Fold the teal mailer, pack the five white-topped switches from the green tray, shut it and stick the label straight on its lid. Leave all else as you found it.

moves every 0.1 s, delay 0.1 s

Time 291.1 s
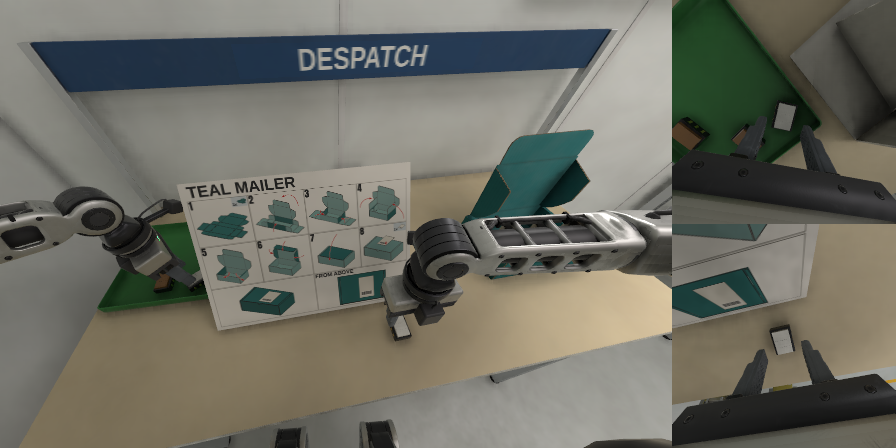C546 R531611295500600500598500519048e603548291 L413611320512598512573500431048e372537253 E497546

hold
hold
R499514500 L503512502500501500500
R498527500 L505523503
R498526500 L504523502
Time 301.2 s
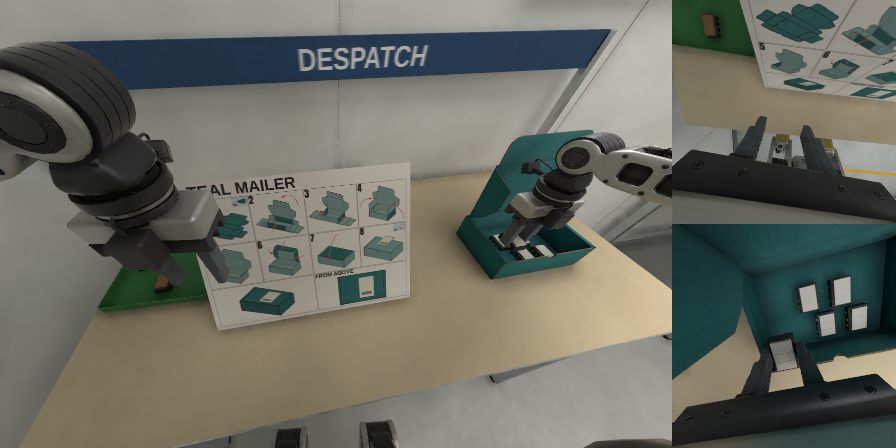C546 R604604336500600500598500519033e621537268 L452568292500600500600500506048e384530276 E497546

R502542500
R499530500
R499516500e498501504
R499505500500500500512
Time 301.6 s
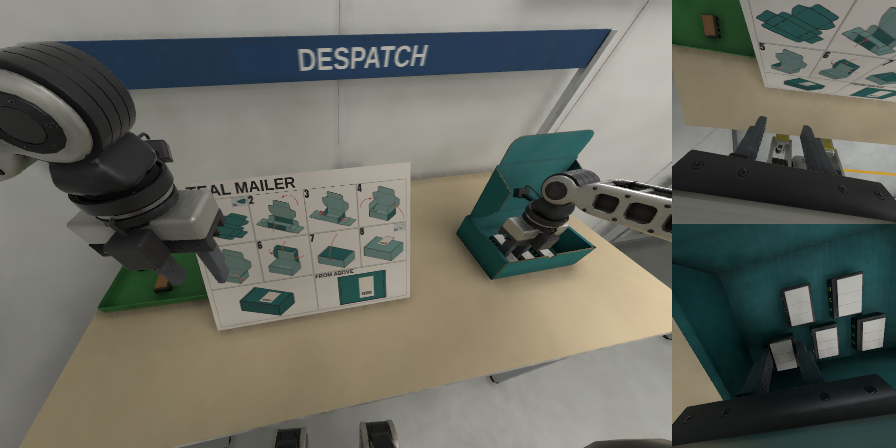C546 R606620337500600500598500519033e620541270 L452568292500600500600500506048e384530276 E497546

hold
hold
hold
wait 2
R499473500
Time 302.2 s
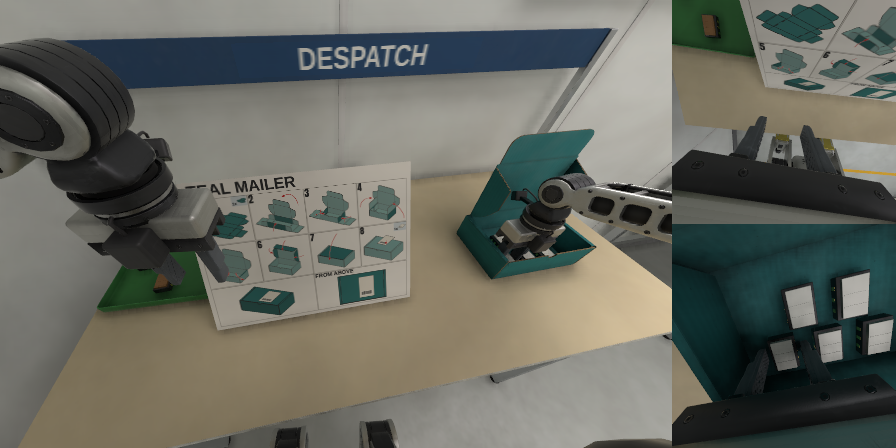C546 R606620337500600500598500519045e620540271 L452568292500600500600500506048e384529276 E497546

R497446499
R491438494500501500500
R483443489500502500503
R474449482500503500500
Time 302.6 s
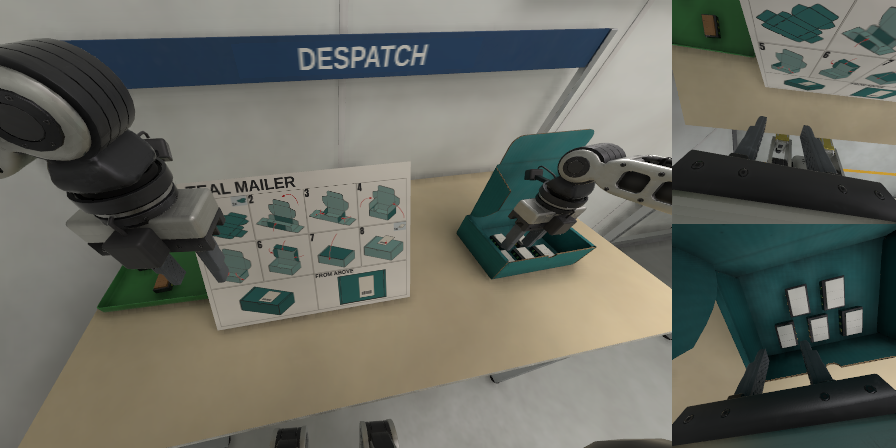C546 R603599335500600500598500518045e623534265 L452568292500600500600500506048e384529276 E497546

R466454475500503500500
R463456473499503500500
R463456473499504500500
R463456472499504501500
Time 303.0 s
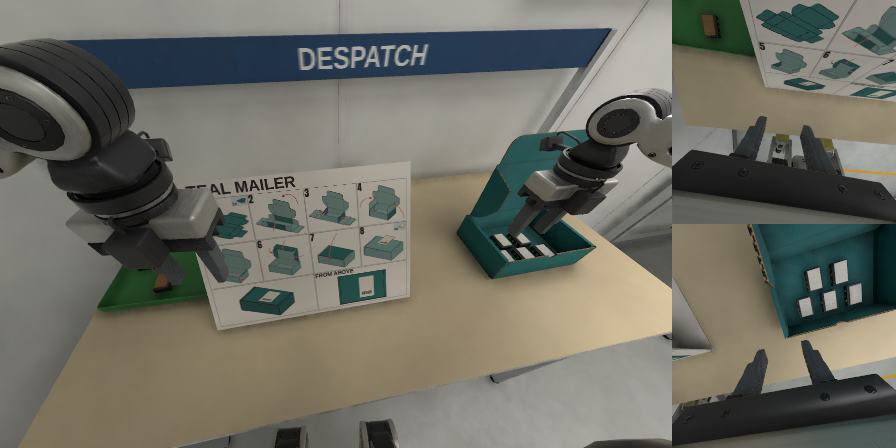C546 R588578324501600500599499513048e624530262 L452568292500600500600500506048e384529276 E497546

R462457472499504501500e497489506
R462457472499504500500e496487511
R465460474499503500500
R479475484
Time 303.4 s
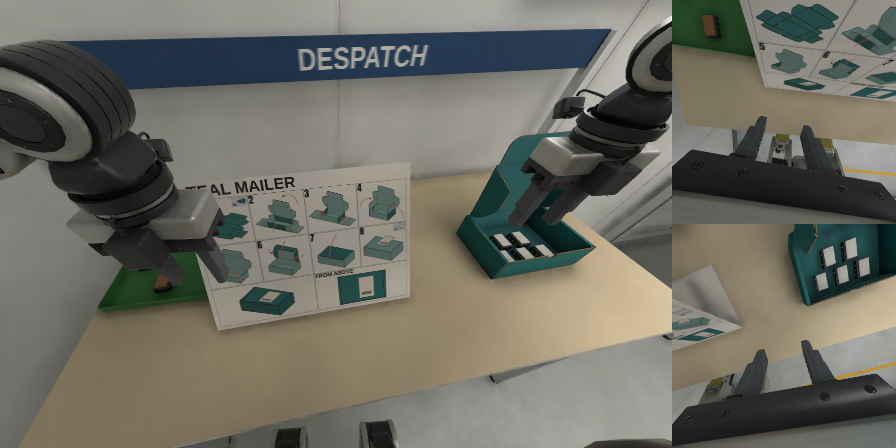C546 R572560312501600500600499508048e622526266 L452568292500600500600500506048e384530276 E497546

R493492494
hold
R500500500500501500500
hold
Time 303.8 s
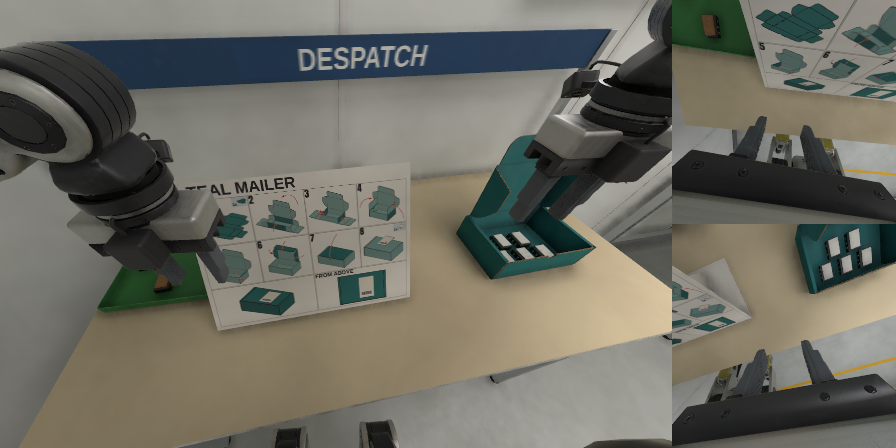C546 R569556309500600500600500507048e622525267 L452568292500600500600500506048e384530276 E497546

hold
hold
B499500496
B496500489
B494500480
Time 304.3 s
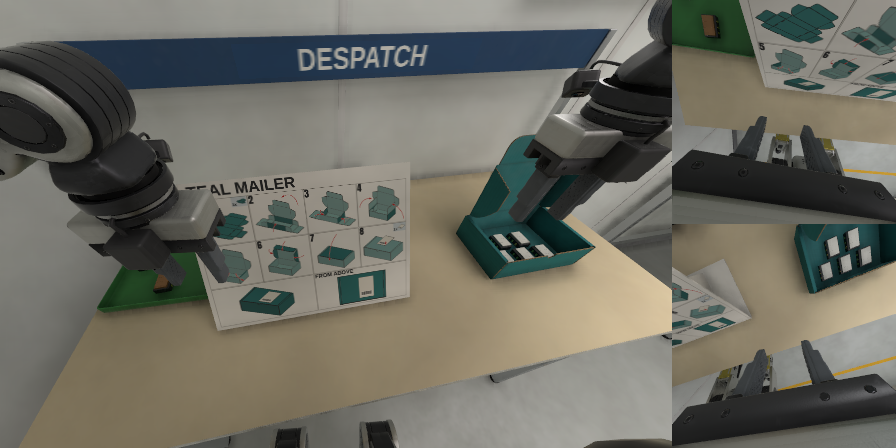C546 R569555309500600500600500506048e622525266 L452568292500600500600500506048e384530276 E497546

B491500472
B489500465
R501500499 B487501458
B485501451
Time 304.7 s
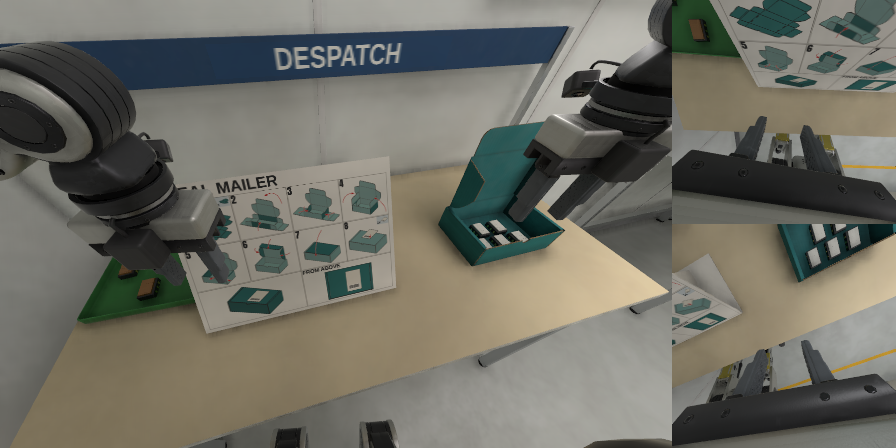C546 R569555309500600500600500506048e623525264 L452568292500600500600500506048e385530277 E497546

B483501445
L501499500 B481501439
B480501434
L500500500 B478501430
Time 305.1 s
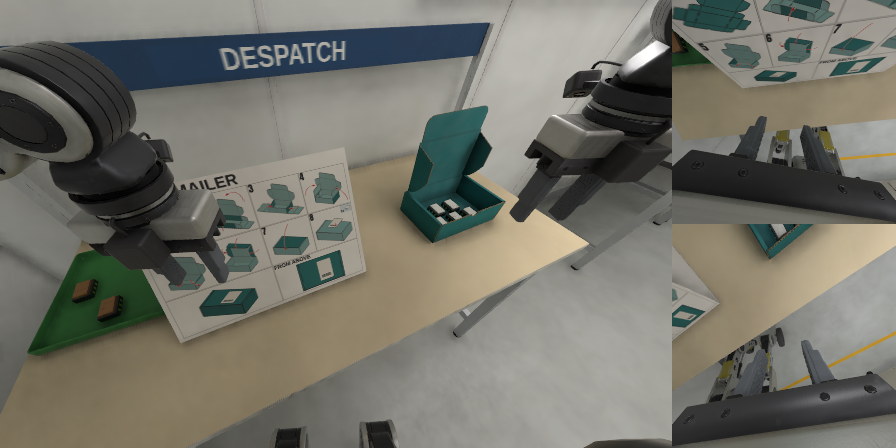C546 R569555309500600500600500506048e623525262 L452568292500600500600500506048e385529278 E497546

B477502427
R500500499 L500500500 B476502423
B476502421
B476502420
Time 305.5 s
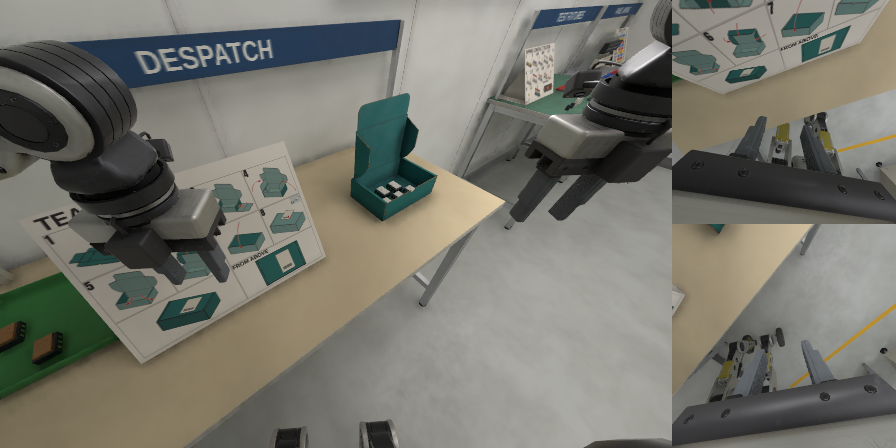C546 R569556309500600500600500506048e623525262 L452568292500600500600500506048e386530278 E497546

B475502419
R500500500 B475502420
B476501421
B476501423
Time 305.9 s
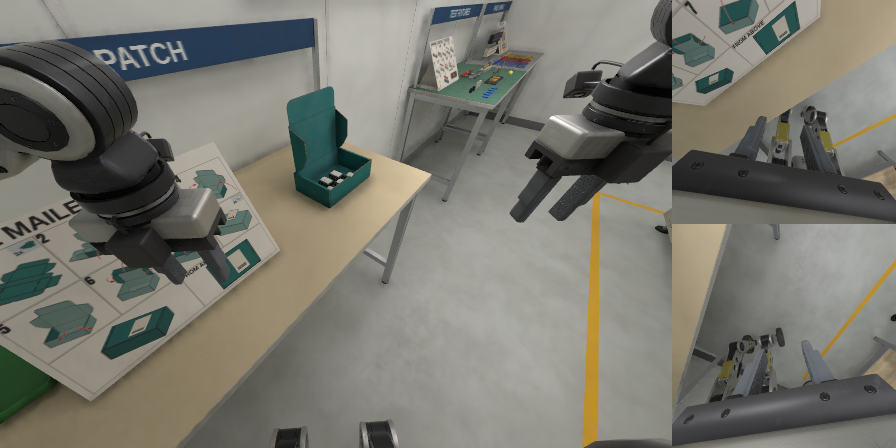C546 R569556309500600500600500506048e623525262 L452568292500600500600500506048e386530279 E497546

B477502425
B478502429
B480501433
B481501438
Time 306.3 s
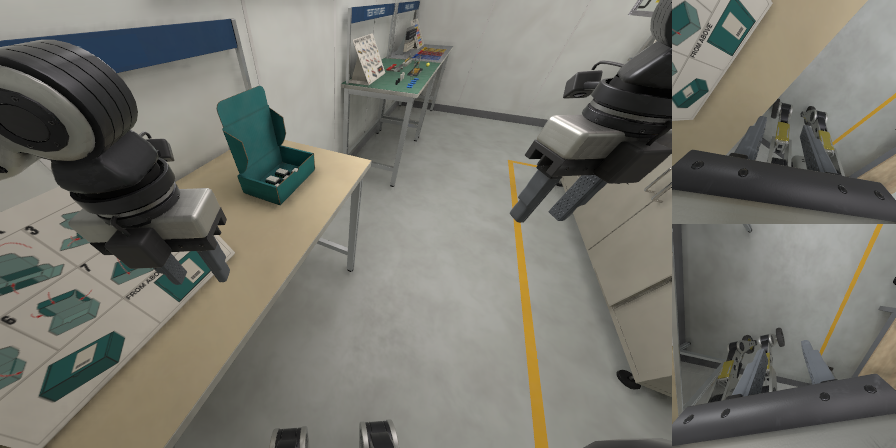C546 R569556309500600500600500506048e623525263 L452568292500600500600500506048e385530278 E497546

B482501443
R499500500 B484501450
B487501456
R499500501 B489500463
